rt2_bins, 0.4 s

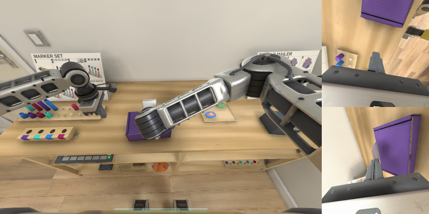R 414 43 974, 73 8 -68, -68 -8 -73, 0. L 412 260 952, 2 0 -100, -99 -11 -2, 0. Base. Head 0 49. Camera 118 0 1339, 66 0 -75, 0 -100 0

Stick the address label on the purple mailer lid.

0 124 128 113 128 128 128 255 128 128 128 128 128 128 255 128 128 128 128 128
